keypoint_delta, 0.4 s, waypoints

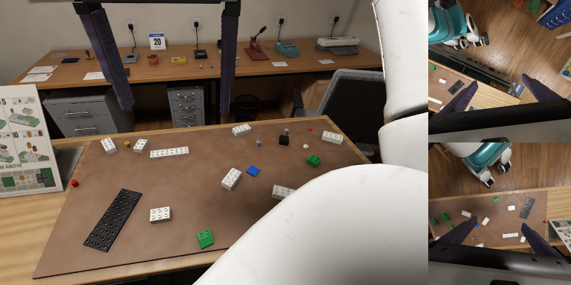R -55 151 245, 1 100 2, -100 1 10, 128. L -454 97 -147, 0 100 0, -73 0 -68, 128. Base. Head -43 43. Camera 1371, 0 68 73, 100 0 0

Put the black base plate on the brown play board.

R469530510476501429528499571 L499500501 B500500500
